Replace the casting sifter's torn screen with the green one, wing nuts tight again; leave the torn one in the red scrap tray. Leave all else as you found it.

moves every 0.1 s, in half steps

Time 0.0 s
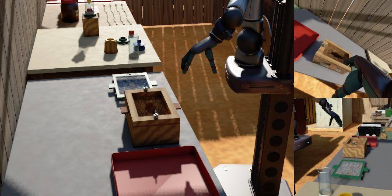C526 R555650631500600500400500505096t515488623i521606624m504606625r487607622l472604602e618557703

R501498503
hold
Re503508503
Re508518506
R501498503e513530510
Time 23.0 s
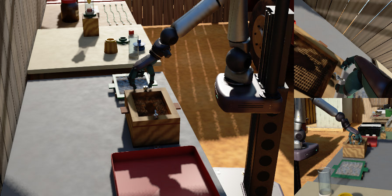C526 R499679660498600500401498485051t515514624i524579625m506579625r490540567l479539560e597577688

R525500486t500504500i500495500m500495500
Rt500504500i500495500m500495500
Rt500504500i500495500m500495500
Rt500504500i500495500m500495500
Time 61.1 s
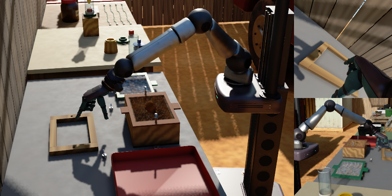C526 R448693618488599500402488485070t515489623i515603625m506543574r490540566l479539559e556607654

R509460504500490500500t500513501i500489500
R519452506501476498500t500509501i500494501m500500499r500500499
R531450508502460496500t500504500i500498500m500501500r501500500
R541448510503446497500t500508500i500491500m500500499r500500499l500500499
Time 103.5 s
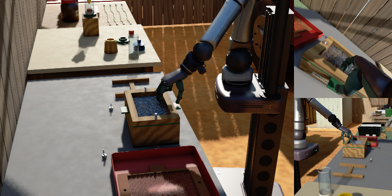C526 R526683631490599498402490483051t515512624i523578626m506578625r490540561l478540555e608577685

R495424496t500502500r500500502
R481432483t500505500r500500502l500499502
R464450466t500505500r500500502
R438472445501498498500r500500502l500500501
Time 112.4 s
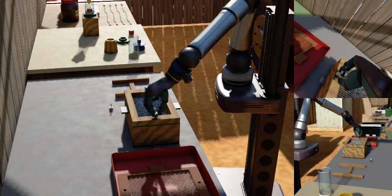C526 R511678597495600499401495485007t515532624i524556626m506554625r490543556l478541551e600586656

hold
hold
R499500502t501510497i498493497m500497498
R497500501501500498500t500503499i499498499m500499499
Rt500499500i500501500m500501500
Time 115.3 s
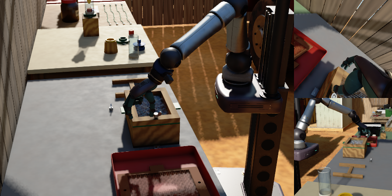C526 R497678596500600500401500485060t519510625i524584626m506584625r490540566l478539559e589591652

R536498549t496504500
R551500528t494501500
R557500504
R550500479t497496500
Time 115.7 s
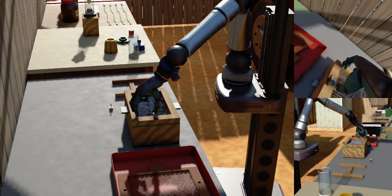C526 R504678600500600500401500485055t513515624i524584626m506584625r490540566l478539559e593587656

R537500461t499495500
R517500453t500494500
R497500449t502494500
R477498456
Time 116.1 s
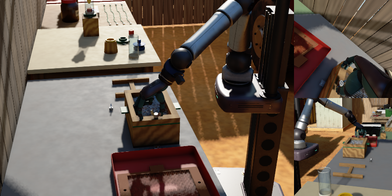C526 R507679594500600500401500485060t510509624i524584626m506584625r490540566l478539559e594589653

R458498470t505498500
R448498494t506500500
R446498517t506503500
R460498540t504506500
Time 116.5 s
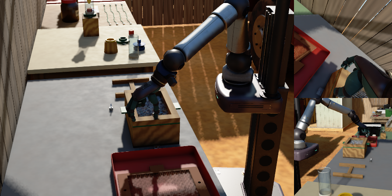C526 R499679591500600500401500485066t517503624i524584626m506584625r490540566l478539559e590592650

R478498554t502508500
R504498560t499508500
R525498556t497507500
R542500539t494504500
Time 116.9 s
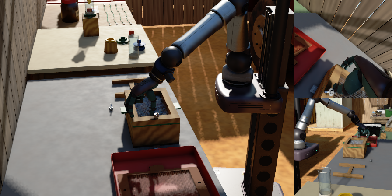C526 R499678599500600500401500485056t522513624i524584626m506584625r490540566l478539559e590589654

R553500518t492501500
R550502499t491498500
R540502486t493495500
R526500485t497494500
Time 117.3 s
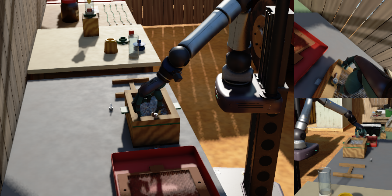C526 R506679599500600500401500485055t511514624i524584626m506584625r490540566l478539559e594587656

Rt500493500
Rt502494501
Rt503495501
Rt504497500
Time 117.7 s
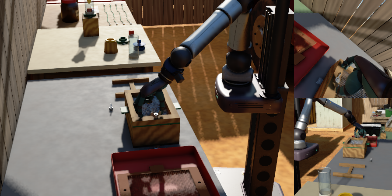C526 R507679598500600500401500485062t511507625i524584626m506584625r490540566l478539559e595587656

Rt505499500
R503498497t505500500
R506498490t505501500
R505498476t505502500
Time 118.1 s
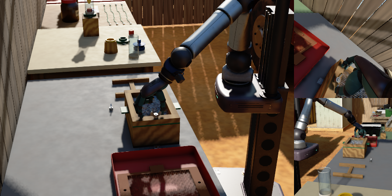C526 R507679597500600500401500485063t514507624i524584626m506584625r490540566l478539559e595587656

R501498461
R488498456t504502500
R471500460t504502500
R457500478t504503500
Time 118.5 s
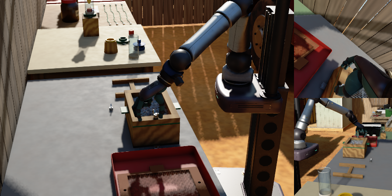C526 R505679590500600500401500484063t517507624i524584626m506584625r490540566l478539559e593590652

R446500500t502503500
R451498525t500504500
R462498545t497505500
R484498556
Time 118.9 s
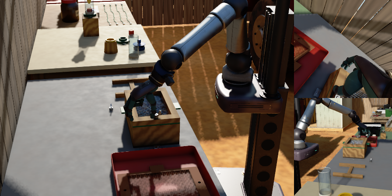C526 R498679593500600500401500485061t519508624i524584626m506584625r490540566l478539559e588592651

R508498559t496505500
R529498551t495504500
R548500535t493502500
R556500510
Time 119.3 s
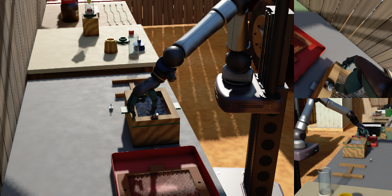C526 R501679601500600500401500485054t515515624i524584626m506584625r490540566l478539559e591588656

R556500484t496496500
R540500465t498495500
R524500452t500494500
R502500449t502494501
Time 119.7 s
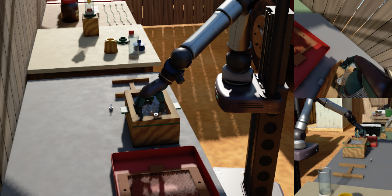C526 R507679595500600500401500485058t510511624i524584626m506584625r490540566l478539559e595588655

R480500453t504495501
R464498468t505497500
R449498488t506500500
R448498511t506503500
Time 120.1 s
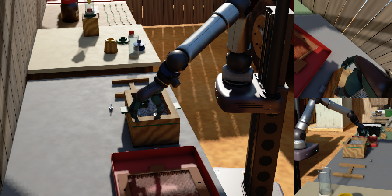C526 R502679590500600500401500485067t514503624i524584626m506584625r490540566l478539559e591591650

R453498535t505505500
R472498551t503507500
R495498559t500508500
R520498556t497507500
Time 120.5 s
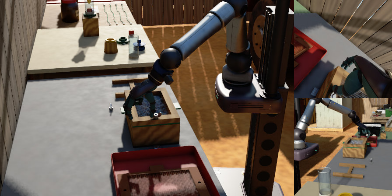C526 R498679597500600500401500485061t522509624i524584626m506584625r490540566l478539559e588591652

R540500545t494505500
R553500524t492503500
R556502501t491499500
R548500477t493496500
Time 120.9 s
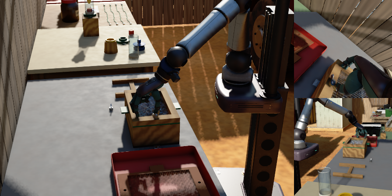C526 R504679600500600500401500485054t513516624i524584626m506584625r490540566l478539559e593587656

R535500458t497494500
R514500450t500493500
R493500449t502494500
R473498461t505495500
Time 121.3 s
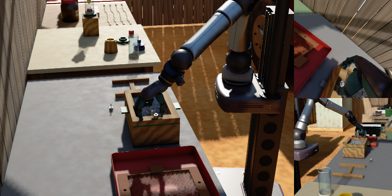C526 R506679592500600500401500485062t509508624i524584626m506584625r490540566l478539559e594589653

R460498477t506498501
R456498497t507501501
R459498511t507505501
R465498522t507509501
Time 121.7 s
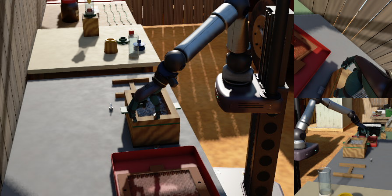C526 R501679591501600500401501484071t515498624i524584626m506584625r490540566l478539559e590592650

R473498530t505513501
R481498531t502516500
R489498532t499518500
R492498529t495518500
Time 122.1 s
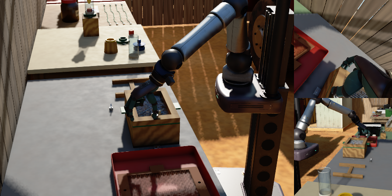C526 R499679594501600500401500485067t525503624i524584626m506584625r490540566l478539559e588591652

Rt493517500
Rt492517500
Rt487518499
Rt485518499
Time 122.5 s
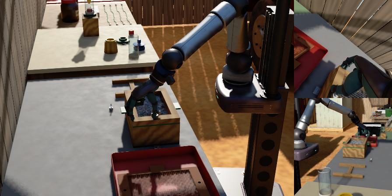C526 R499679595500600499401500485064t527506624i524584626m506584625r490540566l478539559e589591652

Rt484518499
Rt482519499
R490498513t485515499i500496500m500495500
R493498501t488508500
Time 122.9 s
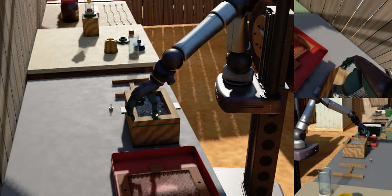C526 R499679594500600499401500485060t525507624i524582626m506582625r490540566l478539559e589591652

R498498488t489506500m500495500
R510498480t490506500i500496500m500497500
R522496477
R529492482
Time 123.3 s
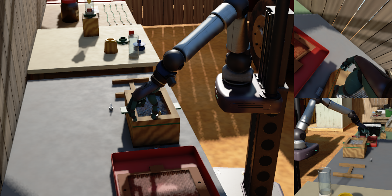C526 R500679591500600500401500485052t516511624i524578626m506578625r490540566l478539559e589591651

R528486490t498505500
R513478505t500501500m500499500
R493468523t500505500i500497499m500497499r500500499
R467460545t500503500i500500499m501500500r499500500
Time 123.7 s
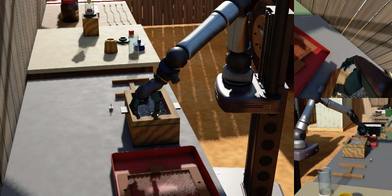C526 R502676592500600500401500485046t515515624i523576625m506576625r490540566l478539559e591590652

R449454566i500501500m500501500r499500500
R433462589501500503500r500500501
R427478609r501500500
R424490618
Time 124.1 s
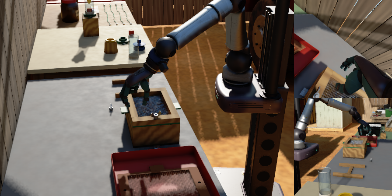C526 R492671605499600500401499485047t515516624i524578626m506577625r490540566l478539559e588587658

R423496624499500502500
R422496626498500504500
R422498628
R422498628
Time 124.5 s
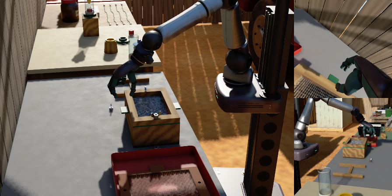C526 R480671623498600500401498485047t515516624i524578626m506577625r490540566l478539559e582586666

R422498626498500504500
R423502624
R427512619500500504500
R432532613
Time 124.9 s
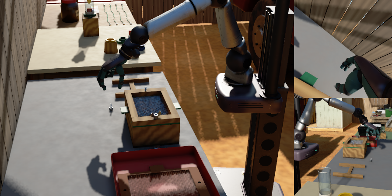C526 R466672644497600500401497485047t515516624i524578626m506577625r490540566l478539559e574586674

R437554602
R446580590499500502500
R452598580
R458606571498502504500
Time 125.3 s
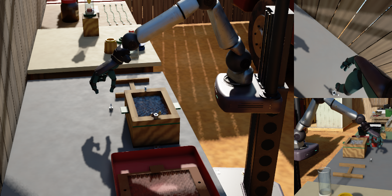C526 R457684658496600500401496484047t515516624i524578626m506577625r490540566l478539559e564590680

R463602563
R471584551
R480562539499500502500
R488536523
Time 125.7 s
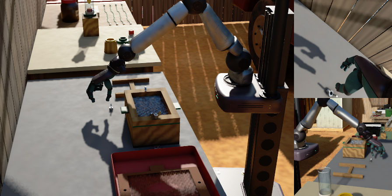C526 R452698666495600499401495485047t515516624i524578626m506577625r490540566l478539559e554596684

hold
R500504504
hold
hold
R516500504500502500500
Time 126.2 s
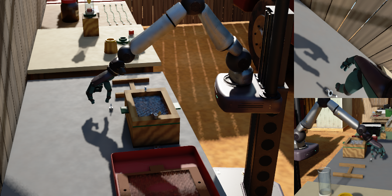C526 R452699667495600499401495485047t515516624i524578626m506577625r490540566l478539559e552597685

R529500508500506500500
R547498511500512500500
R557498513500514500500
R557498513500514500500
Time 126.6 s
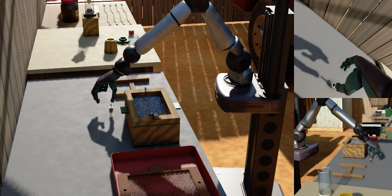C526 R459699668495600500401495491047t515516624i524578626m506577625r490540566l478539559e556595682

R547500511500512500500
R531500508
hold
hold
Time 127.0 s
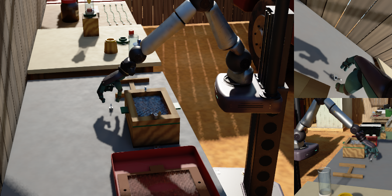C526 R463700669495600500400495495047t515516624i524578626m506577625r490540566l478539559e561592679

hold
hold
R503512499500496500500t500505500i500495500m500495500
R503528499500494500500
R504542500t500505500i500495500m500495500
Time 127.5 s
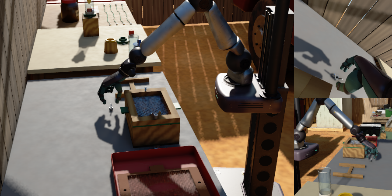C526 R463702669495600500400495493038t515520624i524573626m506573625r490540566l478539559e560593680

R504546502t500504500i500494500m500495500
R504534502t500504500i500494500m500495500
Rt500504500i500494500m500495500
R502506501t500504500i500494500m500495500
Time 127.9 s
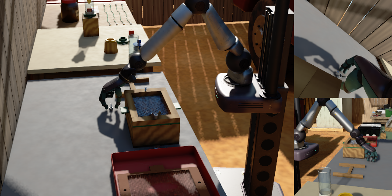C526 R464707669495600500400495492027t515525624i524566626m506567625r490540566l478539559e556595680

R502502501t500505500i500494500m500495500
Rt500505500i500494500m500495500
Rt499505500i500494500m500495500
R502500501t499505500i500494500m500495500
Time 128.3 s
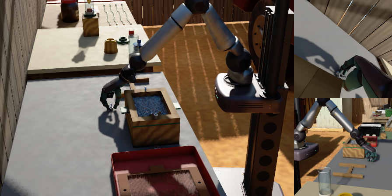C526 R464708669495600500400495492016t515530625i524559626m506561625r490540566l478539559e556595680

Rt500505500i500494500m500495500
Rt500501500i500498500m500495500
Ri500499499m500495500
Rm500495500
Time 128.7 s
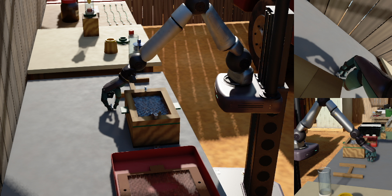C526 R464708669495600500400495492010t514531625i524556626m506555626r490540566l478539559e556595680

Rt501508498i499495499m500499499
Rt501514496i498492498m500498497r500500497l501501498
Rt501516495i498491497m500496497
Rt502514496r500500497l501501497
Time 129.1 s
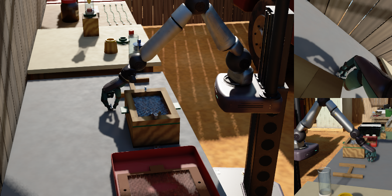C526 R464708669495600500400495492008t514533624i524556626m506555625r491540564l479539558e556595680

Rr500500497
Rt503514496m499494497l500500498
Rr500500497l500500498
R501488503t503515496i498491497l500500498
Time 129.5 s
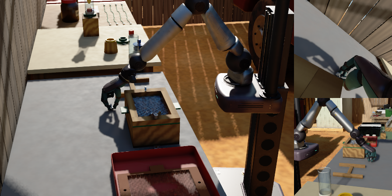C526 R464708669495600500400495492007t514533624i524555626m506555625r491540561l479540555e556595680

R501472503r499500497l500501498
R506446502t503516495l500501498
R512422498i498490496r500501498l500501498
R521396496l500501498
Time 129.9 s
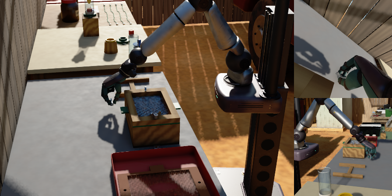C526 R464702669495600500400495492007t514533624i525556626m506555625r490540558l478541552e560593681

R528378494i497489496m500494497r500501499
R536370491t503517494r499501499
R543370490500498500500
R558388485r500502499
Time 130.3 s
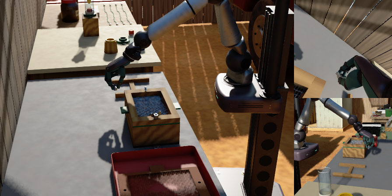C526 R470680667495600500400495492007t514534624i524556626m506555625r490542556l478542551e573585682

R577414480500496500500i497488495
R599444474500494500500m500493497
R619470469500490500500t503517494
R623490468500490500500
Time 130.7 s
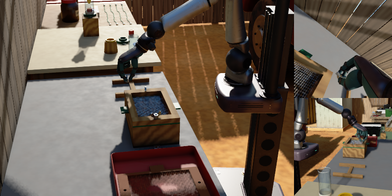C526 R485671663494600500401494488007t514533624i524556626m506554625r490543556l478542551e589579685

R615502472500492500500
R597510475501494498500
R574516483
R550516488
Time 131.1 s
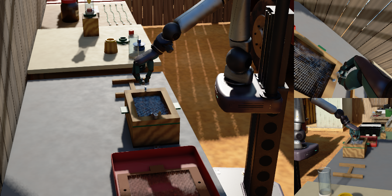C526 R500672659495600500401495485007t514533624i524556626m506554625r490543556l478542551e601577690

hold
R512504498
hold
hold
R502500501
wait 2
